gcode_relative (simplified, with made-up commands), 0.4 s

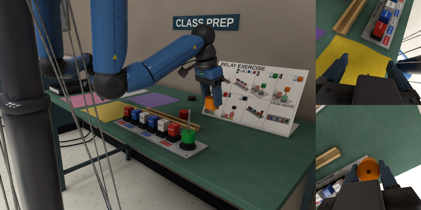R 388 -324 195, 25 -8 -97, -32 -95 0, 49. L 333 243 107, 17 -65 -74, -97 -26 0, 94. Base. Camera -299 -753 436, 66 68 -31, 72 -70 1

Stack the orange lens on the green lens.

T1 G91 G1 X-38.7 Y47.0 Z-1.1 A0.0 B0.0 C0.0 S48.2
